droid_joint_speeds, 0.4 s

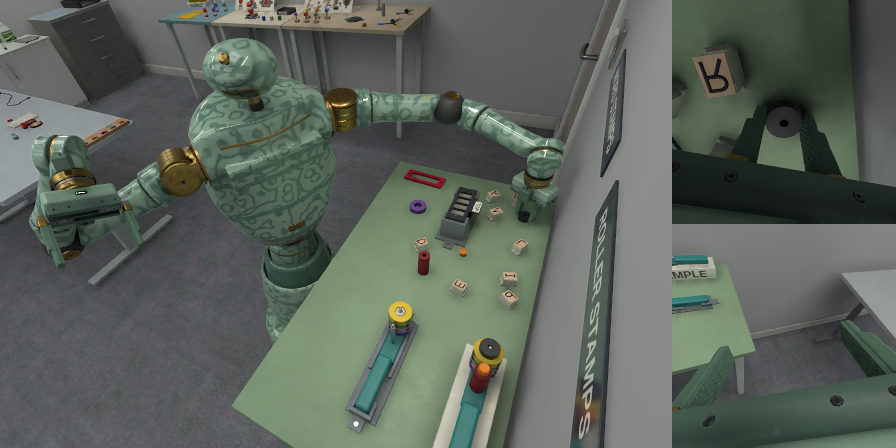R joints 12 76 61 138 -132 118 -33, 377 -403 386, 87 3 -49, 25 -88 40, 110. L joints 90 64 -89 54 -117 95 54, 523 586 18, 1 0 -100, 100 5 1, 35. Torso joints 271. Base. Camera 962 -195 805, -66 27 -70, 48 87 -12

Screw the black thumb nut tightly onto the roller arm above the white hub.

[0.00, 0.01, 0.00, -0.01, 0.01, 0.00, 0.00, 0.00, 0.42, 0.06, -0.21, 0.40, -0.12, 0.32, 0.40, 0.72, -0.003, 0.000, 0.000, 0.000]
